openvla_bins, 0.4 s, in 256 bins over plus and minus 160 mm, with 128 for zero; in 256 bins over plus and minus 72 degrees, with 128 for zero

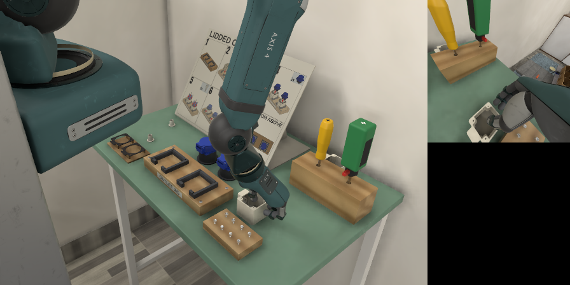R 106 132 827, -11 47 88, 82 55 -18, 24, tips 15 28 125, 21 66 125, 4 66 125. Base. Camera 608, 1 -84 -54

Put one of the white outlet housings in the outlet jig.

128 137 133 128 128 128 64 128 128 128 128 128 128 128 128 128 128 128 128
